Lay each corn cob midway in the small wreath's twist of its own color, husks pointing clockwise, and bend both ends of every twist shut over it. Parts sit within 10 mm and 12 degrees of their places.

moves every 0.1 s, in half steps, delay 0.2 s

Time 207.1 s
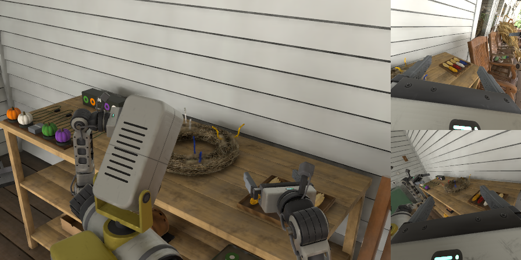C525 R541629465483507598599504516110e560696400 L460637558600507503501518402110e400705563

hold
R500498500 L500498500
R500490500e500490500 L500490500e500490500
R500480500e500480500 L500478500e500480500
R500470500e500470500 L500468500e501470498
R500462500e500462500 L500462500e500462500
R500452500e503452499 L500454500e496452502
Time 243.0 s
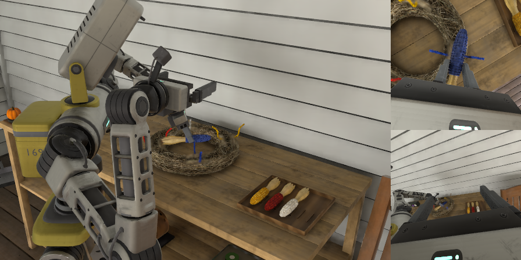C525 R494572468549507587587504451110e468638405 L492681618539592506514500401032e411601642

hold
L503526499
L504554498
L503570499500502500500
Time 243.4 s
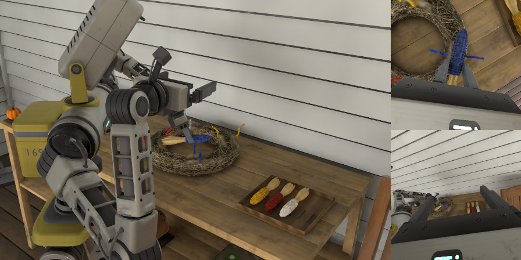C525 R494572468549507587587504451110e468638405 L492681618539592506514500401032e411601642

L500566500
L498550499
L498534499
L500520500
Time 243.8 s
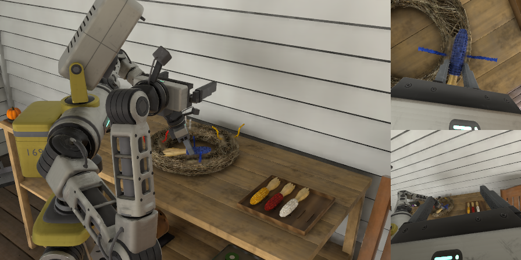C525 R494572468549507587587504451110e468638405 L493695618539592505513500401032e417606644

L500512500500500500540
L500506500500500500540
L500502500500500500540
L500500500500500500539
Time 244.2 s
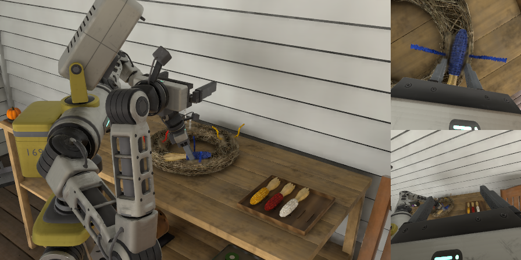C525 R494572468549507587587504451110e468638405 L493699618539592505513500401058e419609644

hold
hold
hold
hold
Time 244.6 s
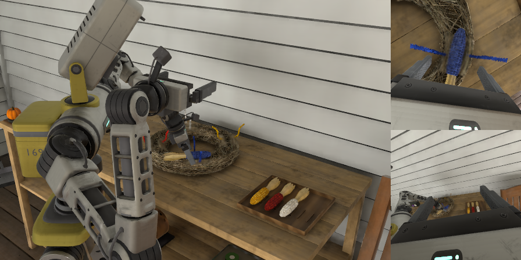C525 R494572468549507587587504451110e468638405 L493699618539592505513500401110e419609644

L513498501500492500500
L526496504500486500500
L527498505500486500500
L520498506500488500500
L514498504
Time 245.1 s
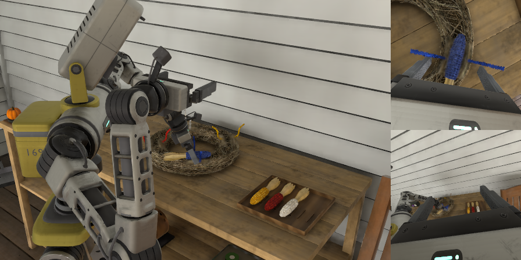C525 R494572468549507587587504451110e468638405 L496699618538592508520500402110e420611644

hold
hold
hold
L502500501500500500460
L502500501500500500460
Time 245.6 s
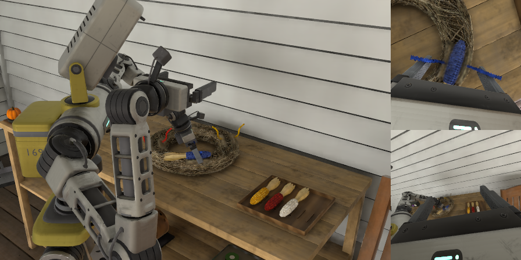C525 R494572468549507587587504451110e468638405 L499699619538592509524500403110e422613644

L500500500500500500460
L497506501499500502490
L500504500499500502480
L500500500
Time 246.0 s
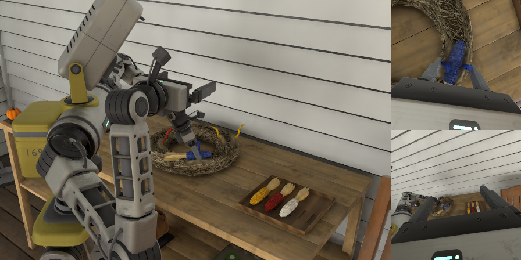C525 R494572468549507587587504451110e468638405 L499698619538592509523500403067e422613644

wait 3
L500502500500498500494
hold
hold
L499502502500500500529
hold
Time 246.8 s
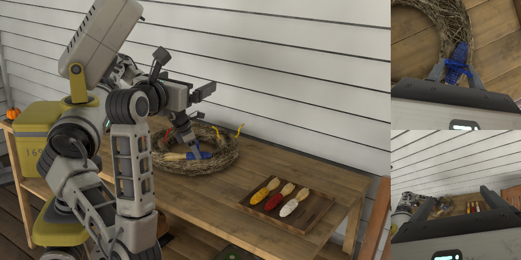C525 R494572468549507587587504451110e468638405 L499698619538592509523500403051e422613644

hold
hold
L501496498
L495478497
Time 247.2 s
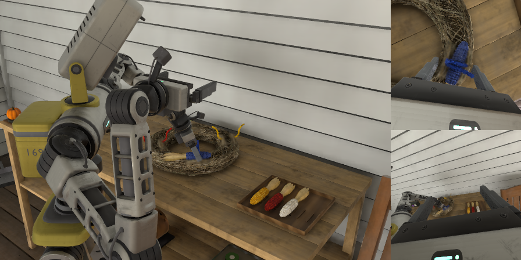C525 R494572468549507587587504451110e468638405 L498699619538592509523500403080e422613644

L488452497
L482426491
L487412483502498501500e467474496
L513424464504492500500
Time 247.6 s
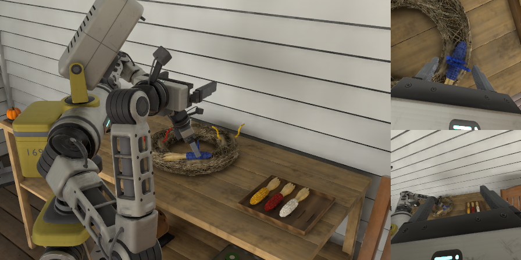C525 R494572468549507587587504451110e468638405 L497692618538592509524500403080e420610644

L542448444508486498500
L566474433508482495500
L577492430506480494495
L581502428502480494500
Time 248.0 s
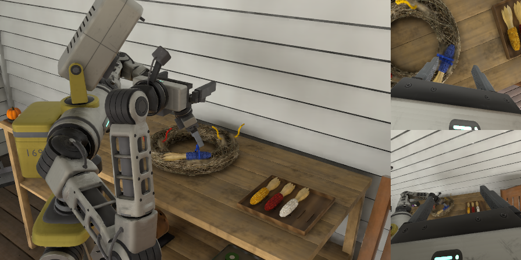C525 R494571468549507587587504451110e468638405 L501678609538591515530503405080e421612644

L579504427496480491494e612572457
L577502426495480490500
L577500426492480490493
L579500424488480493500
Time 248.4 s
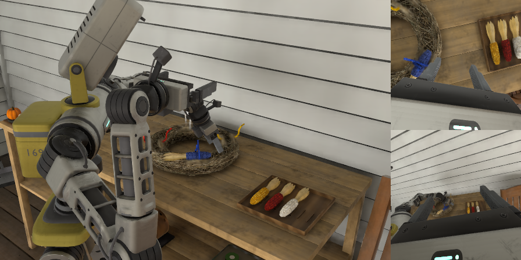C525 R494572468549507587587504451110e468638405 L518677594540589521544501410069e446631639

L577498426488482493494
L576498425492482495500
L577498426493480496494
L576504428497480498500
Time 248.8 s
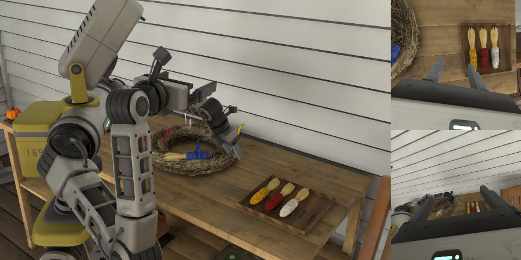C525 R494572468549507587587504451110e468638405 L535677578542589520556492418056e465640625

L574512428500480500500
L569528432503480502500e561496399
L562546440508482503500e553488401
L551566452512482503500e540492402
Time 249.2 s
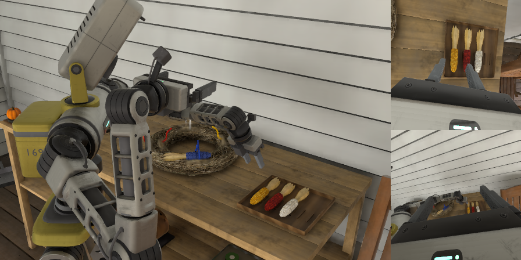C525 R494572468549507587587504451110e468638405 L552680561537589526570492429050e484642600

L541576465515484502500
L526566478511490502500
L513550487506496502500
L505530496
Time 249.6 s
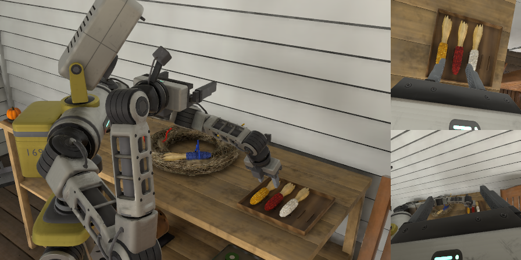C525 R494572468549507587587504451110e468638405 L561692553532587538577499436050e490641584

L503514499
L502504501
hold
hold
